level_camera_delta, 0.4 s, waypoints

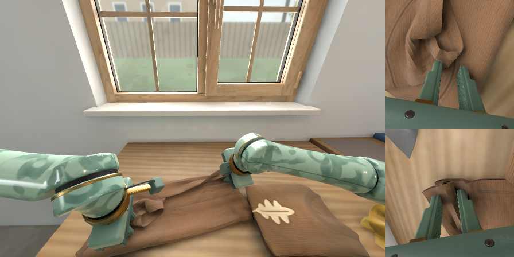R 120 357 347, -11 85 51, 19 52 -83, 22. L -157 351 183, -5 97 24, 19 25 -95, 22. Base. Head 0 26. Camera 1161, 0 44 90, 100 0 0

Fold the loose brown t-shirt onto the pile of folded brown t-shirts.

R502494495497500499501 L501491498499500500500 B500500500
